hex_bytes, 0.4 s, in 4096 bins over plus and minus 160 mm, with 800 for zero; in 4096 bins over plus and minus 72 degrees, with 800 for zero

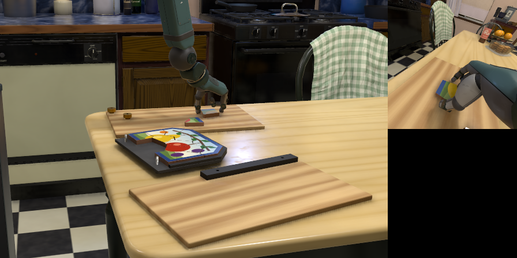R 58 422 1584, -11 91 41, 97 0 26, 38, tips 15 11 124, 15 84 126, 6 44 74. Base. Camera 1198, 1 29 96, 100 -2 0

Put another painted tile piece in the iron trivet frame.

7E97FB820800800800AB97FA81F8008037C8800800800800800800800
